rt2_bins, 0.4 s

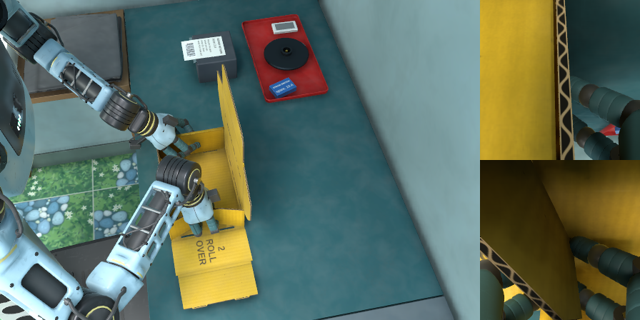R 397 -100 17, 19 0 -98, 5 100 1, 0, tips 18 -1 123, 19 14 127, -19 7 126, -19 -8 126. L 403 109 37, 63 -2 -77, 7 100 4, 3, tips 19 8 128, 19 -12 128, -19 -11 128, -19 9 129. Base. Camera 346 -615 1022, 14 54 -83, 97 -26 -1

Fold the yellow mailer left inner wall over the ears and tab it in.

0 128 128 128 128 128 128 255 128 128 128 128 128 128 128 128 128 128 128 128 136 127 126 130 129 127 255 128 128 128 128 128 128 128 128 128 128 128 128 128 128 128
